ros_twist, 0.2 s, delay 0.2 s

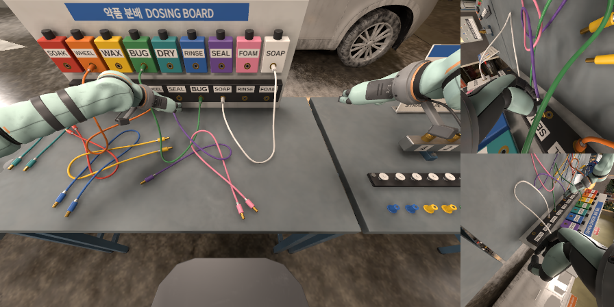R 498 -300 1077, 69 -41 -59, 31 91 -27, 0, tips 15 32 90, 15 48 92, 6 37 62. L 636 208 945, 78 16 -61, 2 96 27, 3, tips 18 -37 103, 14 -55 94, 2 -52 107. Base. Head 0 45. Camera 155 0 1329, 59 0 -81, 0 -100 0

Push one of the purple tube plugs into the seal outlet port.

right_twist: {linear: {x: 0.000, y: 0.000, z: 0.000}, angular: {x: 0.00, y: 0.00, z: 0.00}}
right_gripper: {position: 0.000}
right_thumb: {thumb_x: 0.000, thumb_y: 0.000, thumb_z: 0.000}
right_index: {index_x: 0.000, index_y: 0.000, index_z: 0.000}
right_middle: {middle_x: 0.000, middle_y: 0.000, middle_z: 0.000}
left_twist: {linear: {x: 0.064, y: 0.001, z: -0.025}, angular: {x: -0.02, y: 0.02, z: -0.09}}
left_gripper: {position: 0.000}
left_thumb: {thumb_x: 0.000, thumb_y: 0.000, thumb_z: 0.000}
left_index: {index_x: 0.000, index_y: 0.000, index_z: 0.000}
left_middle: {middle_x: 0.000, middle_y: 0.000, middle_z: 0.000}
cmd_vel: {linear: {x: 0.000, y: 0.000}, angular: {z: 0.00}}
head: {pan: 0.00, tilt: 0.00}
